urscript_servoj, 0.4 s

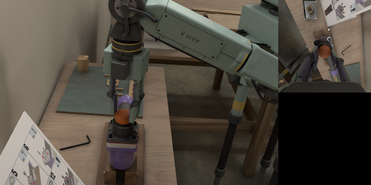R joints -68 111 68 89 68 110 100, 688 159 233, 0 0 -100, 78 -63 0, 38. Torso joints 580. Camera 898 758 666, -32 -79 -52, -94 34 6
servoj([-1.1802, 1.9402, 1.1954, 1.5499, 1.1838, 1.9285, 1.7370])
rq_move(174)
set_torso([0.580])

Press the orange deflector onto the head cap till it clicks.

servoj([-1.1834, 1.9270, 1.2048, 1.5659, 1.1926, 1.9156, 1.7321])
rq_move(191)
